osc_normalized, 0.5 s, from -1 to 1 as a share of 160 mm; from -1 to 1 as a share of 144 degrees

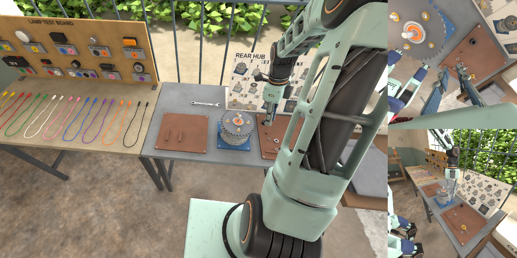R 463 -130 157, -13 -19 -97, 85 -53 -1, 24. Base. Camera -9 143 710, 57 6 -82, 11 -99 0

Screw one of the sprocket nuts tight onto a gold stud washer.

[-0.006, -0.277, -0.575, 0.069, -0.039, 0.008, 0.65, 0.000, 0.000, 0.000]
